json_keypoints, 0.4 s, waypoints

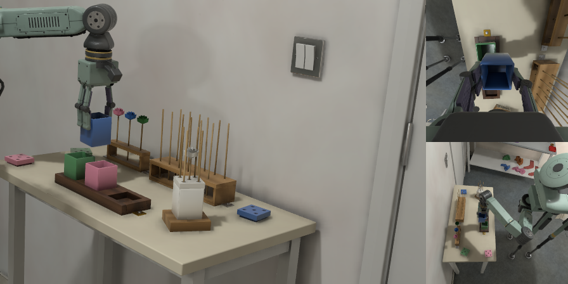R 592 76 171, 3 4 -100, 100 -2 3, 55. Base. Camera -317 -1263 520, 68 69 -23, 72 -68 8
{"arm": {"points": [588.1, 71.4, 290.6, 554.5, 77.0, 169.5, 629.7, 75.9, 172.0]}, "base": [0.0, 0.0, 0.000]}

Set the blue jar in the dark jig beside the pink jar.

{"arm": {"points": [563.6, -44.1, 280.4, 537.2, -37.3, 159.1, 602.7, -36.9, 162.6]}, "base": [-0.2, 0.1, 0.000]}
